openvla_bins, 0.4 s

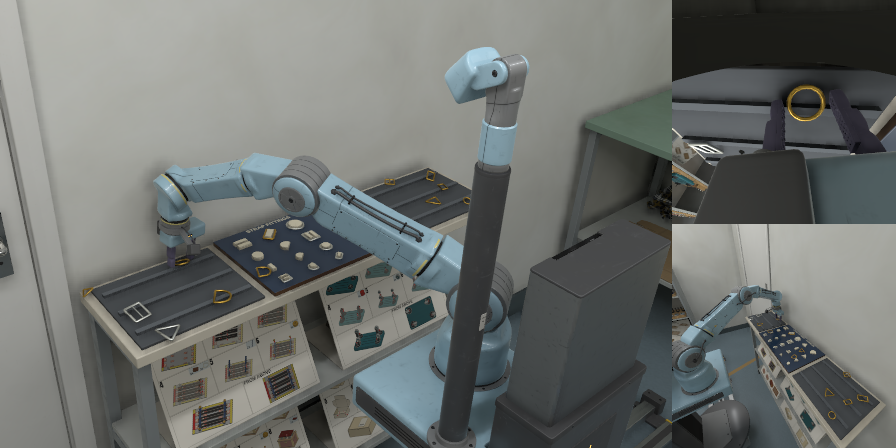R -378 86 1754, -14 85 50, 63 -31 71, 45. Base. Camera 1847, 3 -86 -51

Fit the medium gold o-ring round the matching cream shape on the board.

129 128 129 128 128 128 111 128 128 128
